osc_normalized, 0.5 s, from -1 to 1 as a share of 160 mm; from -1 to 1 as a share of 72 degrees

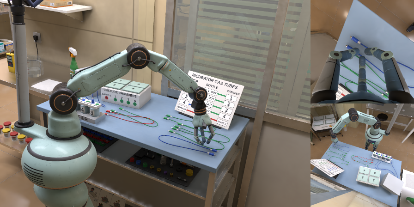R 381 -543 66, -2 -26 -96, -3 96 -26, 15, tips 0 -17 146, 13 7 145, -13 8 145. Base. Camera -963 -968 897, 80 43 -42, 49 -87 5

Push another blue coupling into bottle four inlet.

[-0.028, -0.103, -0.124, 0.012, -0.009, -0.019, 0.71, 0.000, -0.007, 0.007, 0.015, 0.007, 0.006, -0.014, 0.006, 0.006, 0.000, 0.000, 0.000]
